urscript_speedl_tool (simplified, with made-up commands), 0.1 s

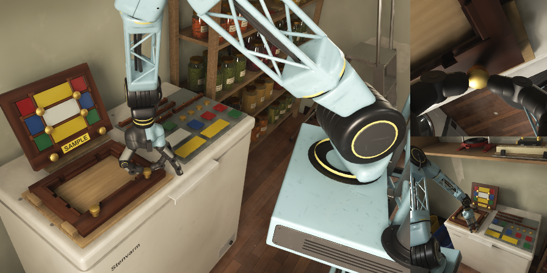R -152 729 822, -1 100 0, 94 1 35, 20, tips 0 -23 158, 30 96 176, 0 20 160, -30 96 176. Base. Camera 1649, 2 58 81, 100 -4 0

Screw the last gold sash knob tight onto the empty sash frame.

speedl(in_tool([-0.009, 0.008, 0.001, 0.04, 0.04, 1.66]), a=5)
rq_move(247)
set_thumb([0.000, 0.000, 0.000])
set_index([0.000, 0.000, 0.000])
set_middle([0.000, 0.000, 0.000])
set_ring([0.000, 0.000, 0.000])
set_base([0.000, 0.000, 0.00])
